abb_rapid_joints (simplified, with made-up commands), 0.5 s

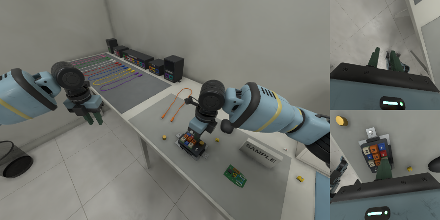R joints 107 34 -77 105 81 -97 23, 492 -132 47, 0 2 -100, 72 -69 -1, 0. L joints 110 49 -73 95 84 -99 44, 547 295 80, -1 0 -100, 1 -100 0, 30. Torso joints 352. Base. Head 0 43. Camera 214 1 456, 73 0 -68, 0 -100 0
T_ROB_R: MoveAbsJ [106.9,33.7,-76.9,105.2,80.6,-97.0,23.4], v10, fine, tool0;
T_ROB_R: g_MoveTo 0.0;
T_ROB_L: MoveAbsJ [110.1,49.1,-73.5,94.7,84.0,-99.1,44.4], v10, fine, tool0;
T_ROB_L: g_MoveTo 30.0;
Set_torso [351.8];
Set_base [0.0,0.0,0.0];
Set_head [-0.1,43.0];

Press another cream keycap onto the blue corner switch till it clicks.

T_ROB_R: MoveAbsJ [109.5,42.7,-72.3,99.0,83.7,-100.3,22.1], v300, fine, tool0;
T_ROB_R: g_MoveTo 30.0;
T_ROB_L: MoveAbsJ [111.2,34.6,-74.9,94.7,83.1,-100.3,58.8], v300, fine, tool0;
Set_base [0.2,0.0,0.0];
